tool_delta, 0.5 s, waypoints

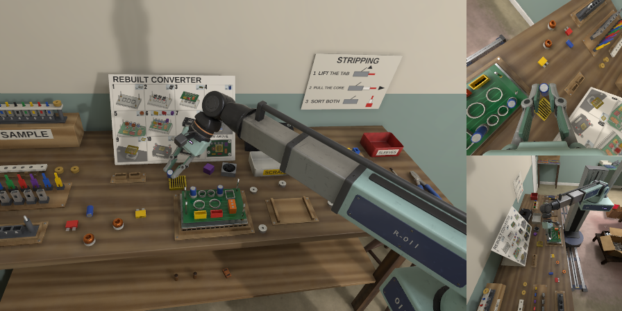R -116 617 649, -53 81 -26, -79 -35 51, 16. Base. Camera 753, 6 64 76, 100 -9 0

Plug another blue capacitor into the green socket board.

R465425459508532553484 B500500500
